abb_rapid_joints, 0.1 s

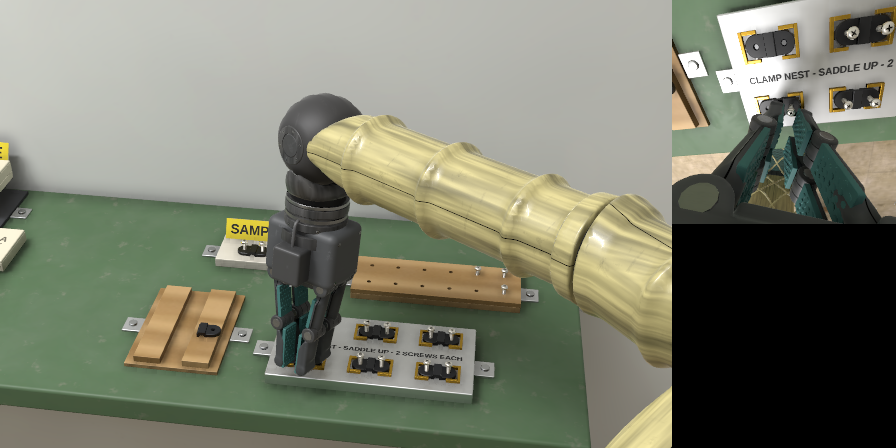R joints 100 25 80 92 -72 -87 -107, 744 12 847, -17 2 -98, -16 -99 0, 13. Torso joints 496. Camera -6 -358 1533, 77 34 -54, 41 -91 0
MoveAbsJ [99.7,25.3,80.0,91.6,-71.8,-87.1,-106.7], vmax, fine, tool0;
g_MoveTo 12.7;
Set_torso [495.6];

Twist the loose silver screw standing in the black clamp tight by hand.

MoveAbsJ [100.4,26.3,79.1,92.6,-70.9,-82.1,-82.2], vmax, fine, tool0;
g_MoveTo 6.8;
Set_torso [496.7];
